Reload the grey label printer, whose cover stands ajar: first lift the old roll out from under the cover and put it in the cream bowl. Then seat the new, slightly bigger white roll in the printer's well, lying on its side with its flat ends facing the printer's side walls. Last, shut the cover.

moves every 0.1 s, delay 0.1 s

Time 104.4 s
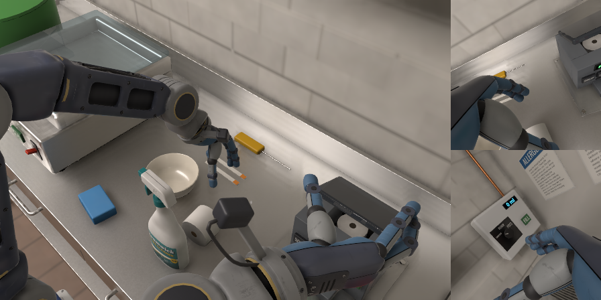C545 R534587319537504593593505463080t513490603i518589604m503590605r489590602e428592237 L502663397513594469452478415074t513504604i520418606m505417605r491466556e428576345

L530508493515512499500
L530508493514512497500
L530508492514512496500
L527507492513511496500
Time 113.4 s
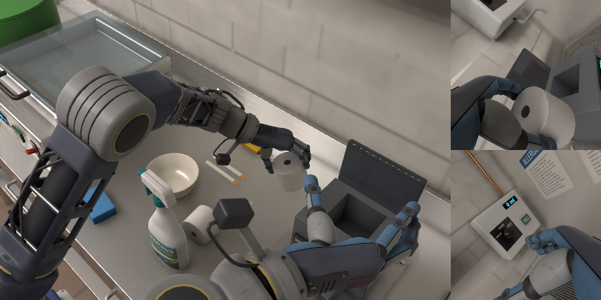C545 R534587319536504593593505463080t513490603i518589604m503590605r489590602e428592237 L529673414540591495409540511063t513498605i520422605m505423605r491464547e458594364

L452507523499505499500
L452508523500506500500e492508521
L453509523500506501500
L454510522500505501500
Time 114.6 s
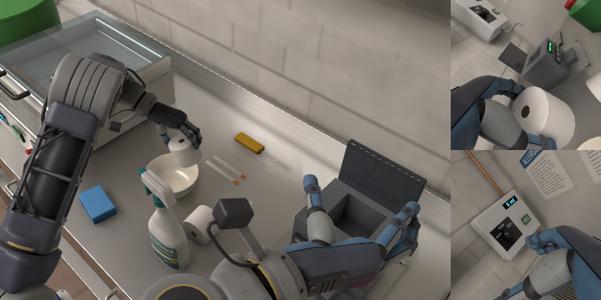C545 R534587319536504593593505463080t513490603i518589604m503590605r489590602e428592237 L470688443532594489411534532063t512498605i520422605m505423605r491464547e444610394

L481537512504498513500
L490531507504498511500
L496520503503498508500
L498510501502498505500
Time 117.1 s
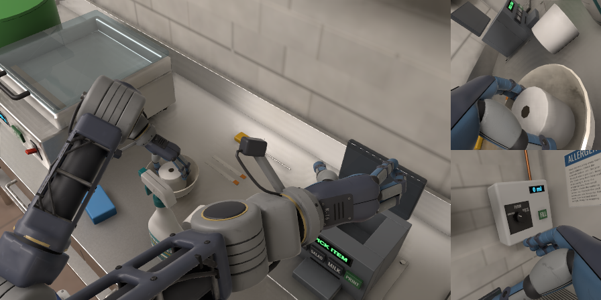C545 R543608350534543583593471477080t512492604i518583606m503587605r489587602e454577255 L463719449513599496406514530064t512499605i520422606m505423605r491464547e449626401

R502533542487490494500 Lt501502500i500497500m500497500
R500534541488489495500 L500500500t501504500i500495500m500495500
R497535540489488496500 Lt501511498i500490499m500487500r500501504
R494536539490487497500 L500499499m500489500
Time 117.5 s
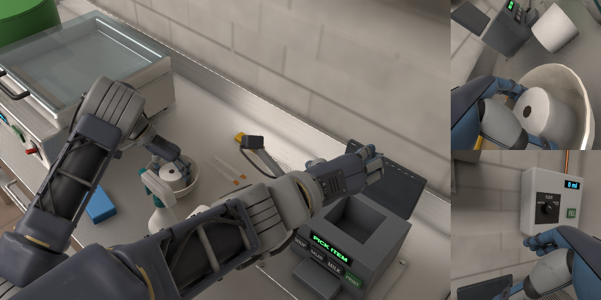C545 R544623368525556579592461499080t512492604i518583606m503587605r489587602e464574272 L463719449513599496406514530077t513505604i520416605m505417606r491464548e449626401

R490537537491486498500 L499489499t500506499m500494500r500501504
R487538535493485499500 L499476500500500499500r500501504
R485538533494484500500 L500462500499500497500r500501504
R482539532495484501500 L500454500498500495500r500501504
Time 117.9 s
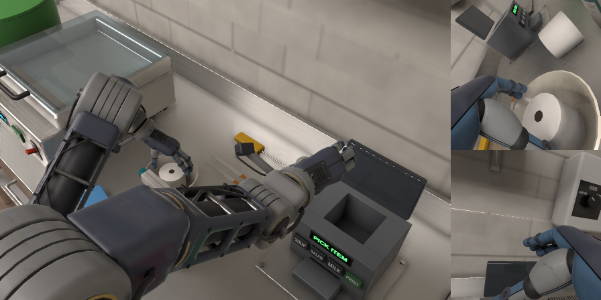C545 R538639384509565575589461523080t512492604i518583606m503587605r489587602e468574291 L463709449515599495406516530081t513511603i520411604m505410606r491466553e448620399

R479539529495483502500 L499450502497500491500
R475539527496482504500 L500450503496500488500
R472539525497482505500 L500452503496500486500
R470538522498482506500 L501455503496501486500
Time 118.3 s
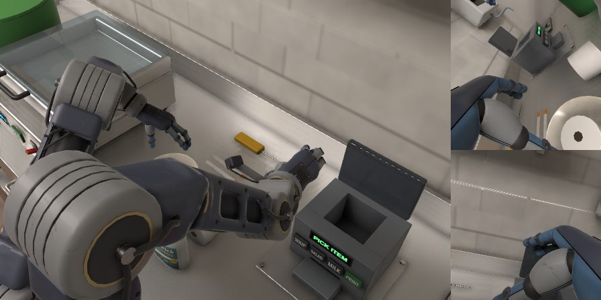C545 R527656396487569571582467548080t512492604i518583606m503587605r489587602e472578308 L464688450531595490410532529081t513511603i520411604m505410606r491466556e441612397

R468536519498482506500 L500466502496500489500
R467534516498483507500e509513530 L500478501497500492500
R466532513499483508500 L500489500
R465530510500483509500
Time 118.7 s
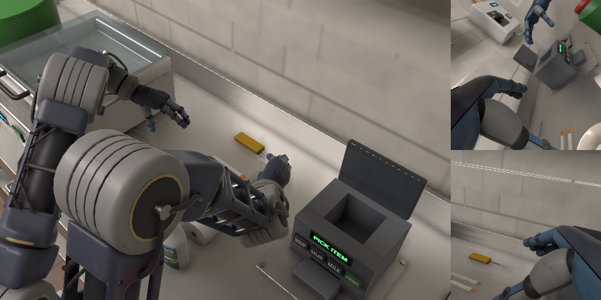C545 R512670403462568562569477568080t512492604i518583606m503587605r489587602e477584321 L464677451542590487414544528081t513511603i520411604m505410606r491466556e437610397

R465527507500483510500 L500500499
R464525505500483510500
R465530503500484510500
R468537502500486509500
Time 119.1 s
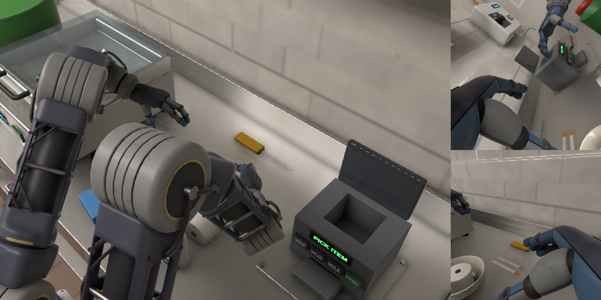C545 R497682405438561550553486583080t512492604i518583606m503587605r489587602e482591331 L464676451542590487414544528081t513511603i520411604m505410606r491466556e437610397

R476543502500490507500e511531534
R485545501500494504500e510534533 L499501499
R493537500500497502500e509528525
R497526499
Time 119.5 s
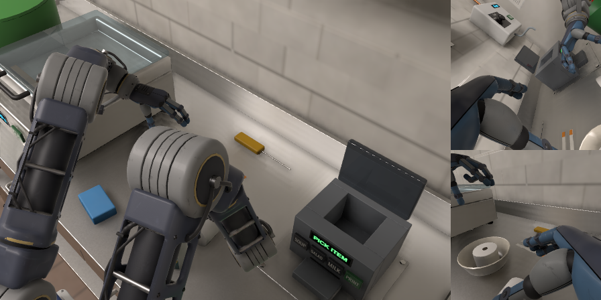C545 R489700406429556542545490589080t512492604i518583606m503587605r489587602e487604344 L464677451542590487414544528081t513511603i520411604m505410606r491466556e437610397

R499513499
hold
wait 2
Rm500499500
Rt500499500i499504499m500486498r500493501
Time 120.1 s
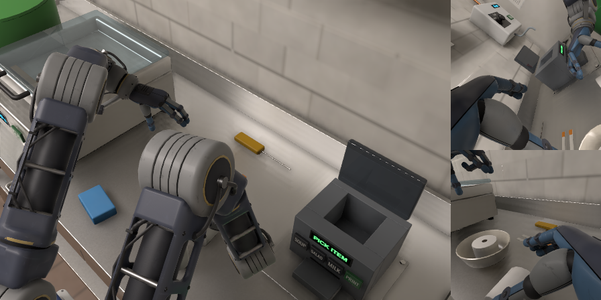C545 R489703406429556542545490589080t512492604i518583606m503587605r489587602e488607346 L464677451542590487414544528081t513511603i520411604m505410606r491466556e437610397

Rt500498499i497505498m500463487r500469496
Rt500498499i496505498m501454467r501453477
Rt500498499m502467462r502458457
Rt500499500m502486472r501478462
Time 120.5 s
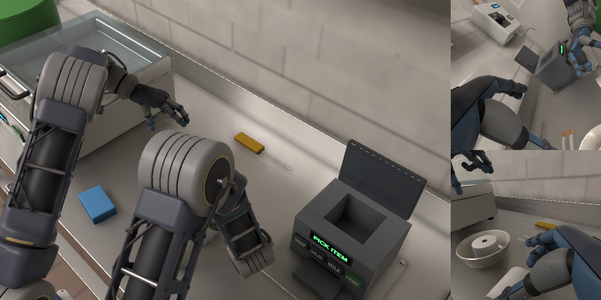C545 R489703406429556542545490589060t512490603i514586605m504539576r491539580e488607346 L464677451542590487414544528081t513511603i520411604m505410606r491466556e437610397

Ri499503499
Rm500499495
Rm500500498r501500495
R499506499t500503501i499496501
